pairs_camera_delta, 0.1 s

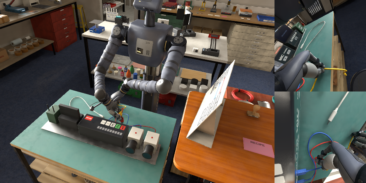R -116 188 1284, 74 67 -13, -11 30 95, 0, tips 12 43 124, 22 42 123, 8 62 131, -10 43 56, -22 42 50. L -159 96 1458, 2 76 64, 97 -17 16, 0, tips 15 -40 125, 23 -48 125, 5 -49 125, -10 -43 56, -22 -42 51. Base. Camera 979, 4 -80 -60

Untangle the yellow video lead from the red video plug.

R: position x=+1 y=+1 z=+6 rotation rx=+1.8 ry=-4.3 rz=-0.8 thumb thumb_x=+5 thumb_y=+15 thumb_z=-6 index index_x=-1 index_y=-2 index_z=+0 middle middle_x=-3 middle_y=-22 middle_z=-10 ring ring_x=+0 ring_y=+0 ring_z=+0 little little_x=+0 little_y=+0 little_z=+0 | L: position x=+0 y=+0 z=+0 thumb thumb_x=+2 thumb_y=-23 thumb_z=-9 index index_x=-3 index_y=+10 index_z=-4 middle middle_x=+1 middle_y=+7 middle_z=-5 ring ring_x=+0 ring_y=+0 ring_z=+0 little little_x=+0 little_y=+0 little_z=+0 | base forward=+0 left=+0 turn_left=+0.0
